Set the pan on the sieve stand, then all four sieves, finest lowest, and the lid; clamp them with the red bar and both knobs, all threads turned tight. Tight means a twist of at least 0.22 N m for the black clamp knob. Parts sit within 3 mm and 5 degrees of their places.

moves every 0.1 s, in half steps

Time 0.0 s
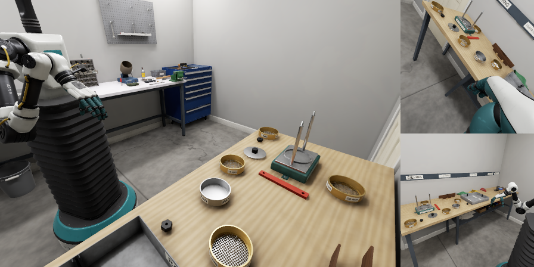C527 R388568425500600500596500471096t515488623i521606624m504606625r487607622l472604602e319579409

R499498502
hold
Ri501500500r500489501l500498501
R501496504i502500500m501500500r500458494l502476507
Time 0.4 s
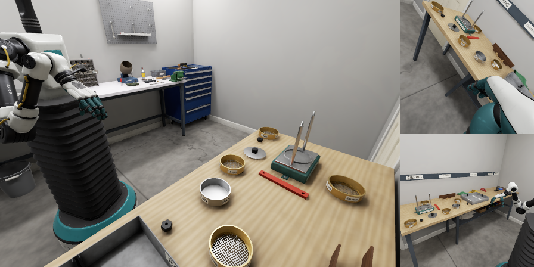C527 R388568425500600500596500471096t515488623i522605624m504606625r487601622l472603603e319579409

Rm502500500r502436467l506446496
Rm502500500r503447447l507438468
Ri501500500r502474452l504460454
Rl502486464
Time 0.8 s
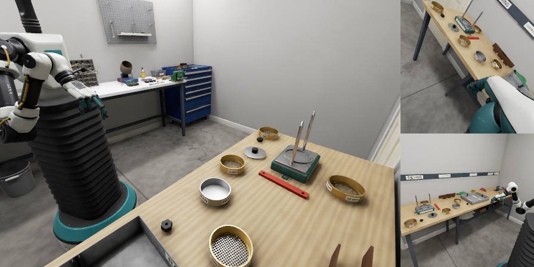C527 R389567425500600500596500471096t515488623i523605624m506606625r490539571l478538570e319579409

Rl501500485
Rr500501497l501500497
R499504502l501500498
R499518502e496518493
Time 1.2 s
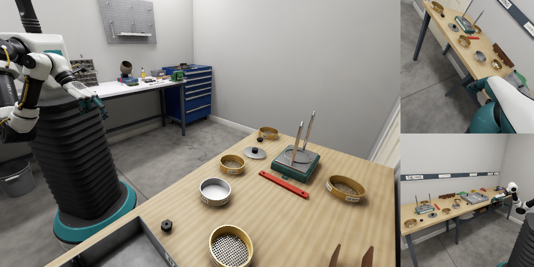C527 R389568425500600500596500471096t515488623i524605624m506606625r490540566l479539563e319579410

R499536502l500500498e497536490
R501552502l500500498e497550490
R502554499e493550489
R501548502l500500498e495546489
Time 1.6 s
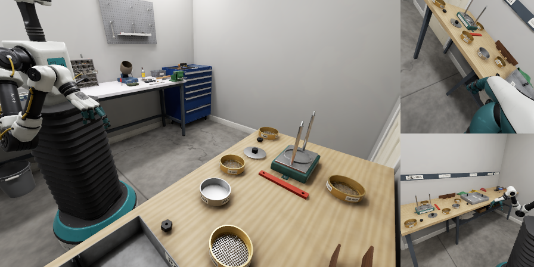C527 R389580425500600500596500471096t515488623i524605624m506606625r490540566l479539561e317588409

R499540502e500542485
R501530502e510538485
R501516502e511522487
hold
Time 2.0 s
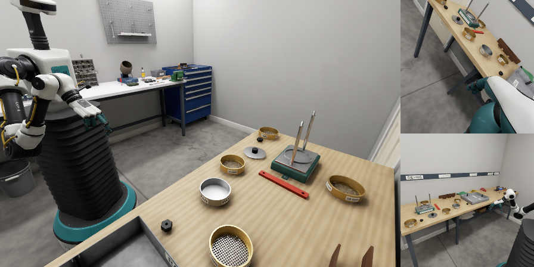C527 R389585425500600500596500471096t515488623i524605624m506606625r490540566l478539560e319596407

hold
hold
hold
hold
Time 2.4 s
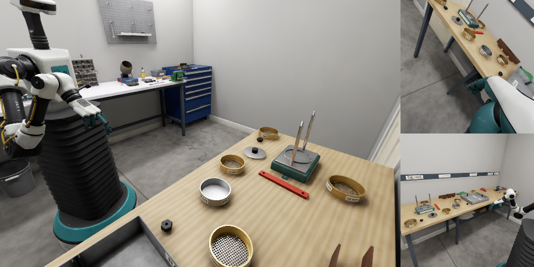C527 R389585425500600500596500471096t515488623i524605624m506606625r490540566l478539560e319596407

hold
R501498504502500499500
R502498508504500499500
R503498510505502497500
R503500512507504496500
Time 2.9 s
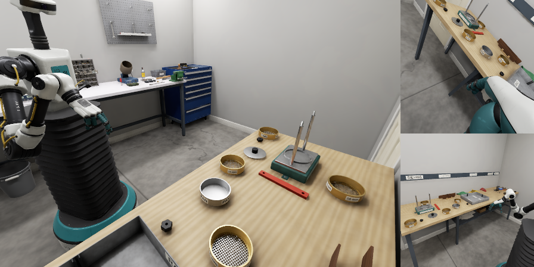C527 R389585426502600503595499470096t515488623i524605624m506606625r490540566l478539560e319596407

R504500514511506493500
R507498517513506493500
R508498521516506492500
R509498525518508491500
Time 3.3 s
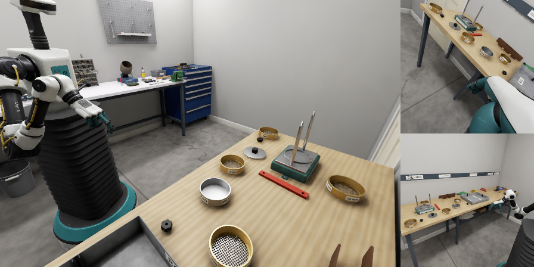C527 R391585429507599513594498466096t515488623i524605624m506606625r490540566l478539559e317596407

R509496527522510488500
R510494528526510487500
R510494530530512488500
R511492532532512489500
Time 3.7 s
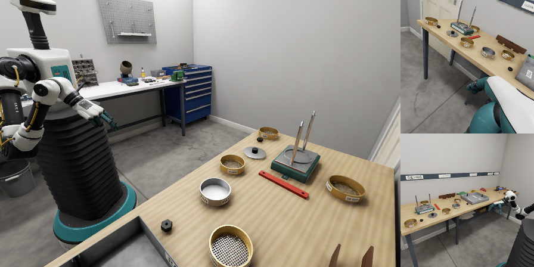C527 R393584435517594530591498458096t515488623i524605624m506606625r490540566l478539559e314598408

R510490537536514488500
R510488539540514487500
R509484541544516488500
R506480540549516489500
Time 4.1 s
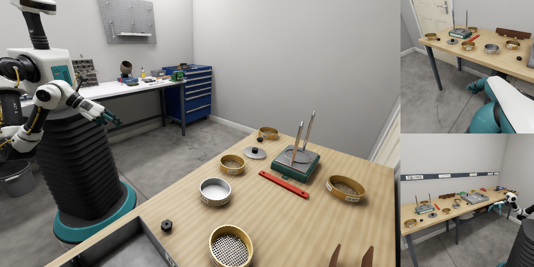C527 R396581444528580553586504449096t515488623i524605624m506606625r490540566l478539559e310599409

R504476540553516490500
R504474538558516491500
R503470536561518494500
R501466535565518497500
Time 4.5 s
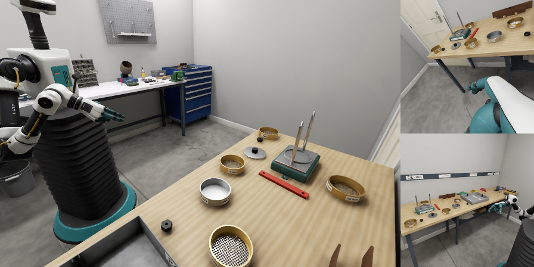C527 R397575452540551576580522444096t515488623i524605624m506606625r490540566l478539559e304601410

R500462531570518498500
R496460526572516499500
R495456520577516502500
R495454514580516506500
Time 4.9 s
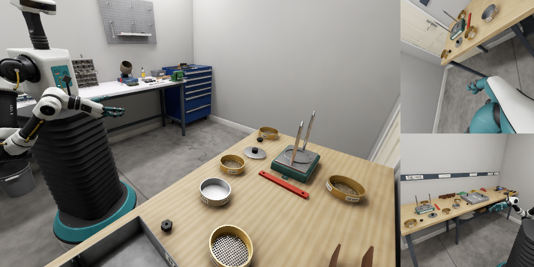C527 R397567456548514587574546451096t515488623i524605624m506606625r490540566l478539559e298601410

R494454508585516509500
R494456500587516510500
R494456491590514511500
R491458482592512513500
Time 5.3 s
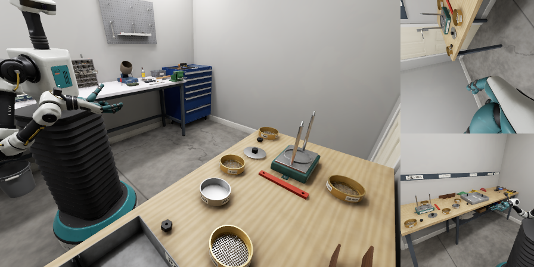C527 R396555455559462571565575486096t515488623i524605624m506606625r490540566l478539559e291602412

R491462473595512516500
R491466465595510516500
R492472461597508516500
R492478453600508517500
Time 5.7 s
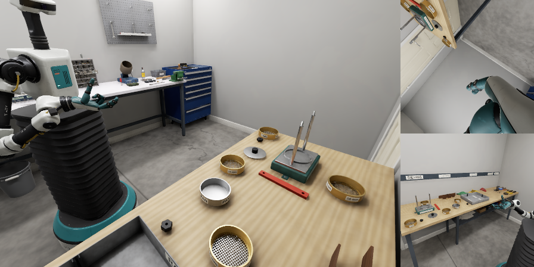C527 R394548445569434530556575535096t515488623i524605624m506606625r490540566l478539559e283602413

R493486448602506517500
R491492444601506515500
R490502440603506514500
R488508439601504515500
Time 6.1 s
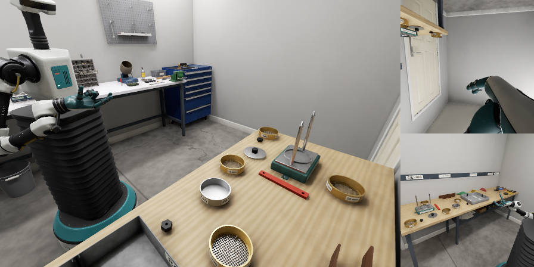C527 R393548431577439480551540576096t515488623i524605624m506606625r490540566l478539559e276601415

R487516437603504512500
R487520437602506508500
R486526438601508506500e466492511
R484532440599508505500e464488505
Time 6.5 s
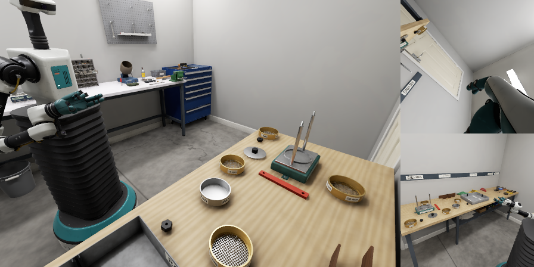C527 R390554416579473445553484583096t515488623i524605624m506606625r490540566l478539559e268599415

R480538441596508502500e467486507
R479542444593512498500e467492509
R477544446590514497500e469490508
R476546448588514495500e471488508
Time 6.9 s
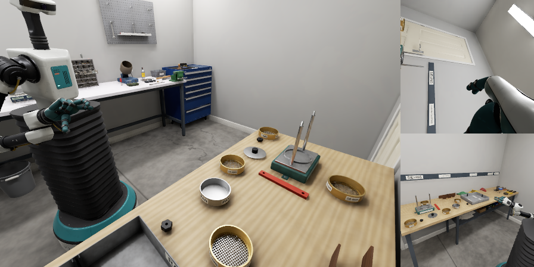C527 R385565404574513434558438553096t515488623i524605624m506606625r490540566l478539559e261596416

R475548453585516492500e470488506
R472550456580518491500
R470548456576520490500
R468550459572522489500
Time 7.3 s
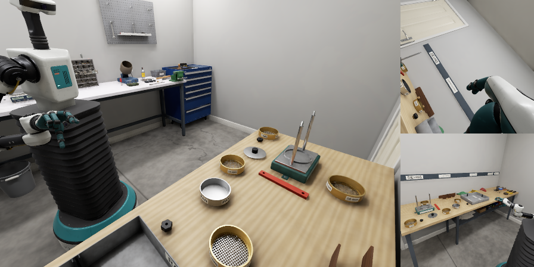C527 R379577394568545442557418504096t515488623i524605624m506606625r490540566l478539559e256593417

R467548461567524488500
R464548466563526487500
R465546468557528487500
R463544470553528488500
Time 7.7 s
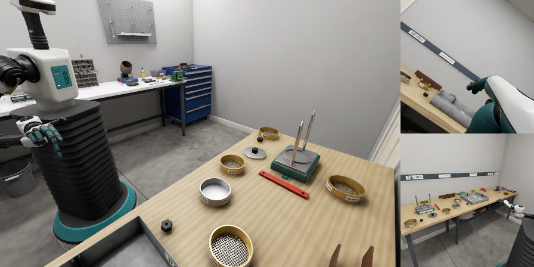C527 R371588387564562454546421458096t515488623i524605624m506606625r490540566l478539559e251591419

R464542474548526487500
R465538476544526488500
R465538478541526489500
R468534482534526489500
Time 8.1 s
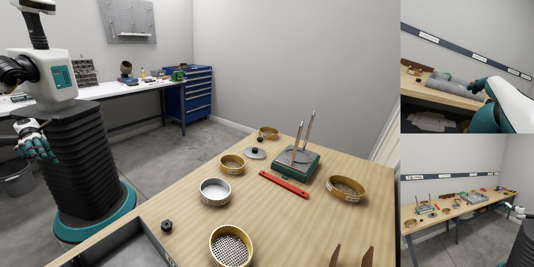C527 R363596382562569463529436429096t515488623i524605624m506606625r490540566l478539559e247588419

R469532483530526490500
R469528485527524491500
R472524489523520494500
R475522490519518495500
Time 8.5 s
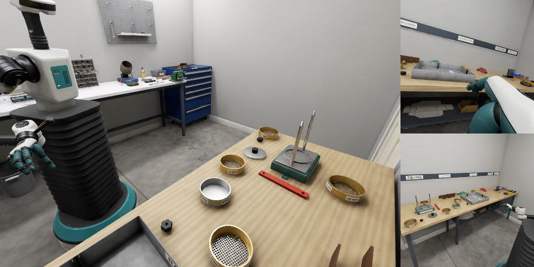C527 R357602379561572467513449415096t515488623i524605624m506606625r490540566l478539559e245587420

R479518491517518493500
R482514494513514494500
R486510495512512497500
R491508496508508498500
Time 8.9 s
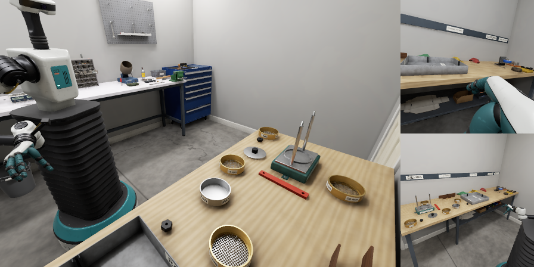C527 R353606378560573468503457410096t515488623i524605624m506606625r490540566l478539559e243586420

R496504499506506498500
R498502501
hold
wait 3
R503496503
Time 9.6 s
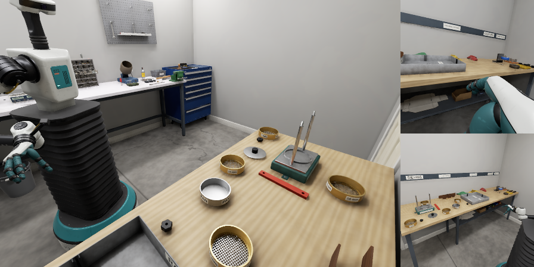C527 R352606377560573468501459409096t515488623i524605624m506606625r490540566l478539559e243586420

R505496505
hold
hold
R502498501
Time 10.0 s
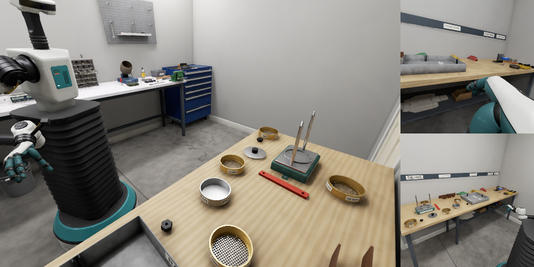C527 R352606378560573468501459409096t515488623i524605624m506606625r490540566l478539559e244587421

hold
hold
B502499502
B508498507
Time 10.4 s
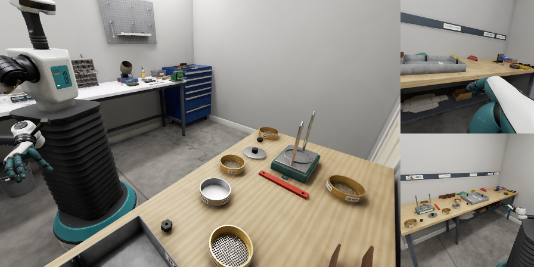C527 R353606378560573468502459409096t515488623i524605624m506606625r490540566l478539559e244586421

B515497513
B522496519
B529495525
B535493530
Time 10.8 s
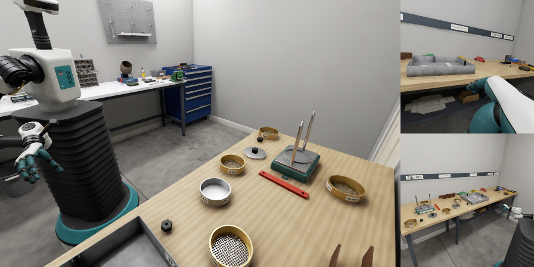C527 R367606376562573471507459409096t515488623i524605624m506606625r490540566l478539559e257587413

B540492535
B544492539
B548492542
B551491545
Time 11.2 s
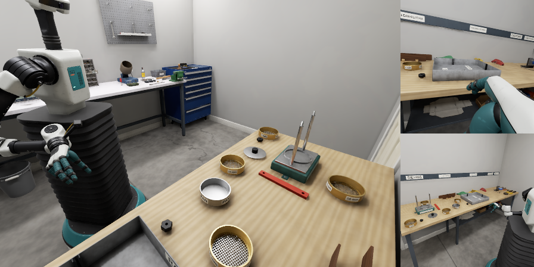C527 R398606376565573479517459411096t515488623i524605624m506606625r490540566l478539559e284587400

B554491548
B555490548
B557490549
B556491548
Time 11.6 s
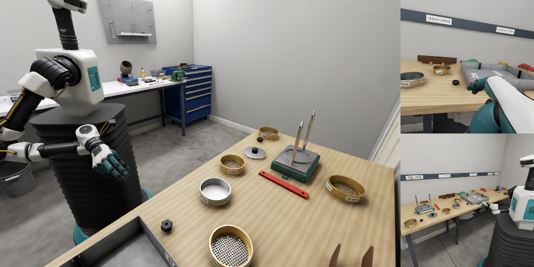C527 R437606380567573488530459414096t515488623i524605624m506606625r490540566l478539559e320587388

B555491548
B553491546
B549491543
B545492540
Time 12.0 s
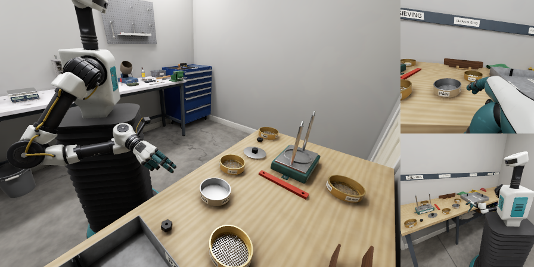C527 R473606391568573498542459419096t515488623i524605624m506606625r490540566l478539559e356587381

B540493535
B535493531
B529494526
B523496520
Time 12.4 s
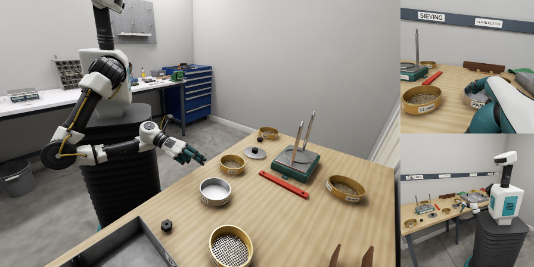C527 R497606401568573505550459424096t515488623i524605624m506606625r490540566l478539559e381587380

B516497514
B509498508
hold
hold
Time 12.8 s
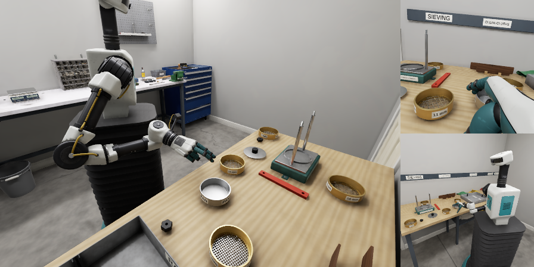C527 R504606404568573507552459425096t515488623i524605624m506606625r490540566l478539559e389586380

hold
hold
hold
hold
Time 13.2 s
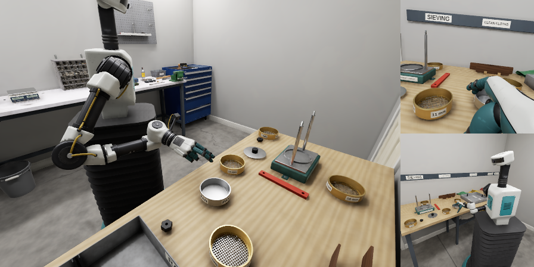C527 R503606404568573507552459425096t515488623i524605624m506606625r490540566l478539559e389586380

E487505
E460516
E425530
E396542
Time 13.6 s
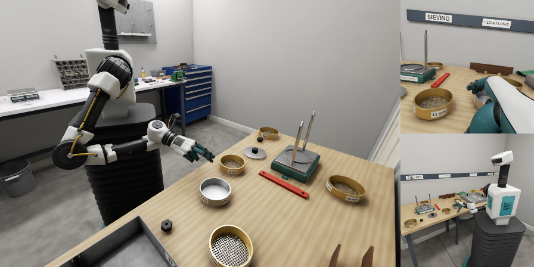C527 R503606404568573507552459425096t515488623i524605624m506606625r490540566l478539559e389586380

E378549
E377549
E392543
E422531
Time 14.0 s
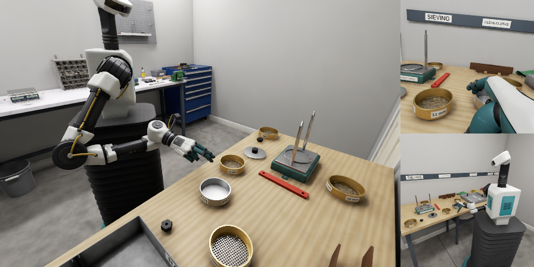C527 R503606404568573507552459425096t515488623i524605624m506606625r490540566l478539559e389586380

hold
hold
hold
hold
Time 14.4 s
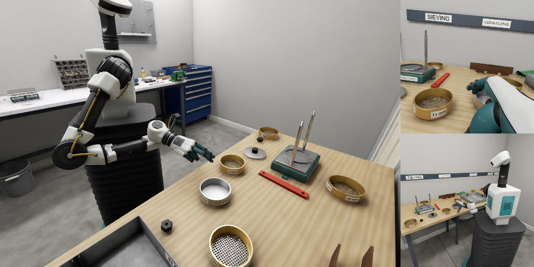C527 R503606404568573507552459425096t515488623i524605624m506606625r490540566l478539559e389586380

hold
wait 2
R504498491500510500500t500510501i500486501m500489500
R508498476500522500500t500512501i500485501m500488500
R513498460500532500500t500512501i500487500m500488500
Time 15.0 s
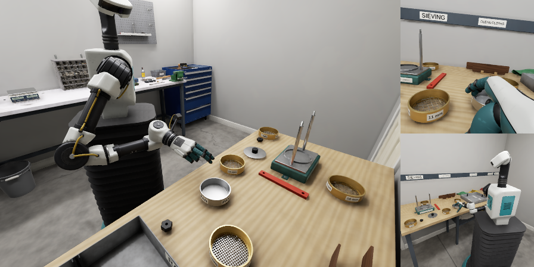C527 R504606401568573502546459422086t515496624i524594626m506598625r490540566l478539559e390589382

R515496447500536500500t500512500i500489500m500488500
R517496433500538500500t500513500i500488500m500488500
R516494426498538501500t500512500i500488500m500488500
R514496436498534501500t500512500i500489500m500488500
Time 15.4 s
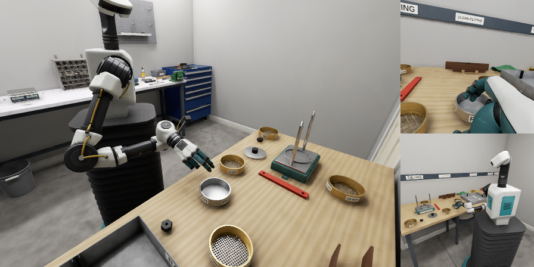C527 R507606387567573485525459412057t515510624i524580625m506584625r490540566l478539559e399589378

R512496453498526501500t500511500i500488500m500488500
R505496475500514500500t500510500i500495500m500488500
R503496492t500509500i500494500m500495500
Rt500503500m500495500
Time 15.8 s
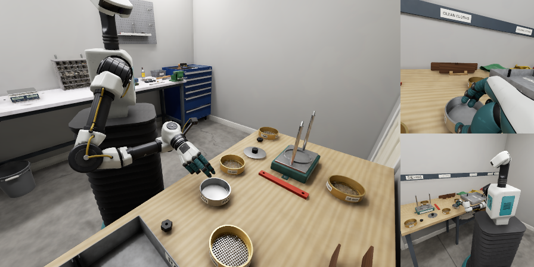C527 R508606380564573477515459410034t515522624i524571626m506571625r490540566l478539559e404587375

Rt500503500
Rt500502499i500498499m500497499
R499508503t500504500i500495500m500495500
R500528504t500504500i500495500m500495500
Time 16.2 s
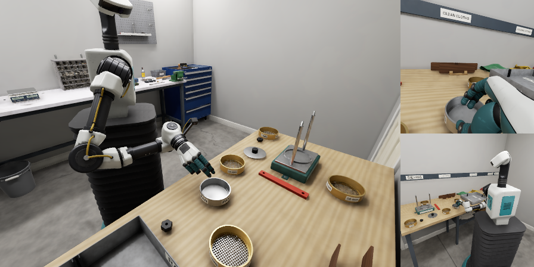C527 R508606380564573477515459410027t515525624i524567625m506567625r490540566l478539559e404588376

R500540504
R500540504497500499500t500504500i500495500m500495500
R499532503t500504500i500495500m500495500
R501522502t500504500i500495500m500495500
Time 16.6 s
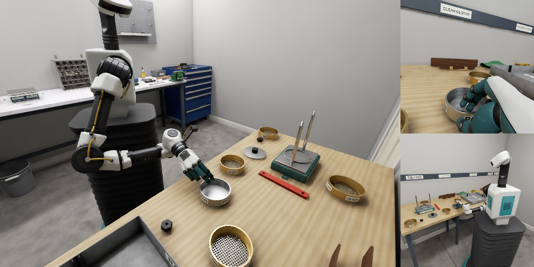C527 R508614381564573476514458410016t515530624i524560626m506561625r490540566l478539559e401593383

R501510502t500504500i500494500m500495500
Rt500504500i500495500m500495500
Rt500504500i500494500m500495500
R499498503t500505500i500500499m500495500
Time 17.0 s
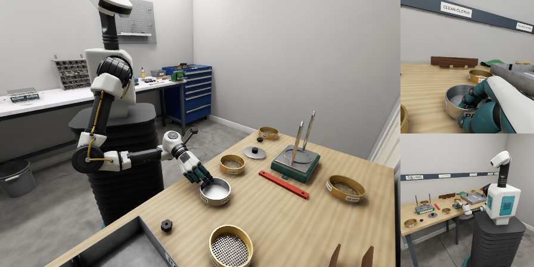C527 R508616380565573476514458410007t515534624i524555626m506556626r490540566l478539559e400593383

Rt500505500m500495500
Rt500506498i499495498m500497498
R501498502t501513495i498490497m500494496r500500497l501501498
Rl501501497
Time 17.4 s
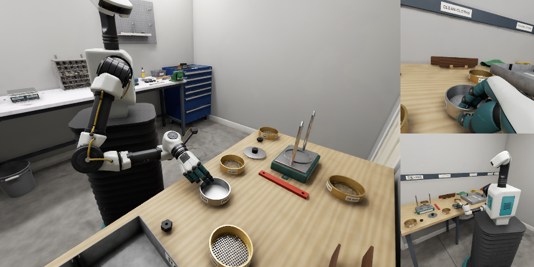C527 R508616381565573477515458410002t516536624i524554625m506553625r490540565l478539559e400593383

Rr500500497
Rt501513496m499494497r500500497l501501497
R501490502r500500497
R501476502t501514495i498491497l500500498
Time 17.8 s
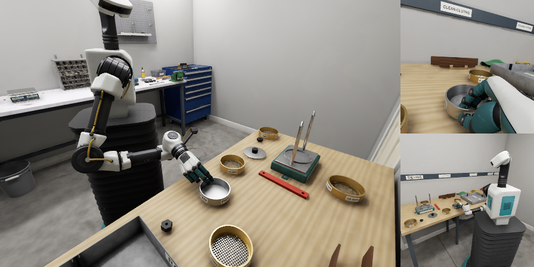C527 R508616380565573477515458410002t516536624i524553625m506552625r490541561l479540555e400593383

R502462504r500501497l500500498
R503450505
R517448516500496500500t501515495r500501497l500501498
R542454533500492500500t501517494i497490496m500493496l500501498
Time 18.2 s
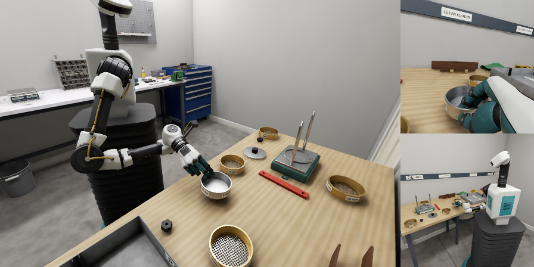C527 R509607381565573477515458410001t515537624i524553626m506552625r490541558l479540553e404591379

R563464548501488502500t502519493i497489496m500492496r500501498
R580472560501484502500
R588476567500480500500r500501499l500501499
R588480567500480500500r500501499
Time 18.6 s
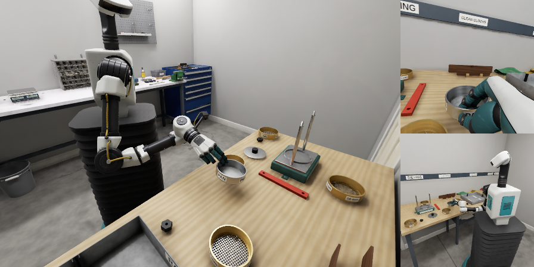C527 R524602392566574485525459412001t515537624i523553626m507552625r490542557l478541552e415602394

R590482566500480500500
R592484565503482501500
R592484565503482501500
R592484565502480499500
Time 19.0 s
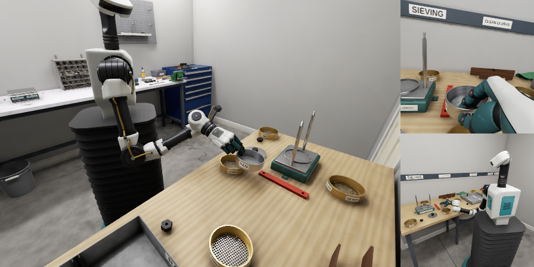C527 R543599406566575494537461415001t515537624i523553626m507552625r490543556l478542551e431607413

R590484562500480500500
R590484562500480500500
R591484563502482499500
R589486564503482501500
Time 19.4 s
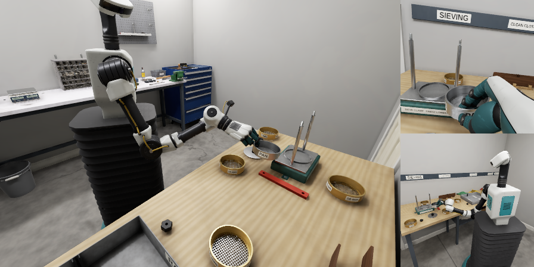C527 R562597419566575504548462421001t515537624i523553626m507552625r490543556l478542551e447605425

R591486554503482501500
R593490537500482500500
R595496510500486500500
R594502481502490499500
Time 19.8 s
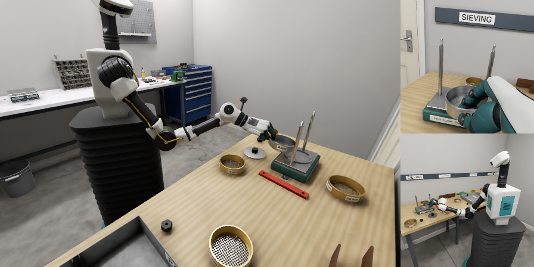C527 R582595427564576512557463427001t515537624i523553626m507552625r490543556l478542551e462598432

R579506461502494499500
R556506460
R530504471
R510500484
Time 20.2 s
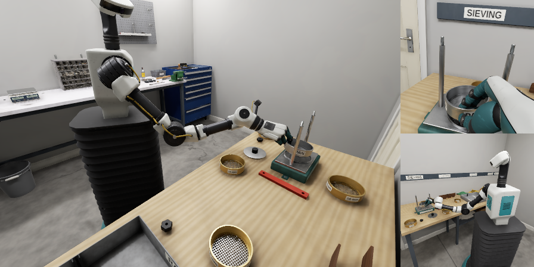C527 R595597421564576514559464428001t515537624i523553626m507552625r490543556l478542551e471591429

hold
hold
hold
hold
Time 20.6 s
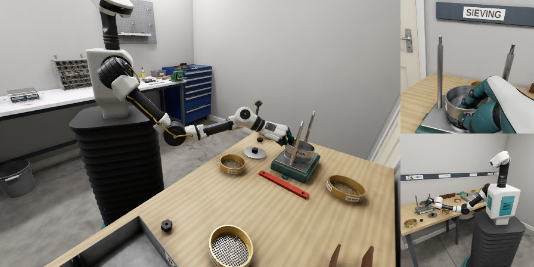C527 R595597420564575514559463428001t515537624i523553626m507552625r490543556l478542551e471590428

hold
R496494500
R493494499
hold
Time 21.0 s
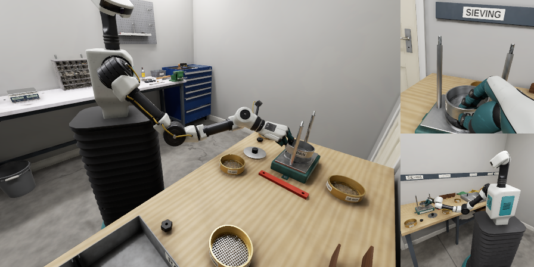C527 R595597420564575514559463428001t515537624i523553626m507552625r490543556l478542551e471591428

hold
hold
R498496501502500495500
R500498500506500490500
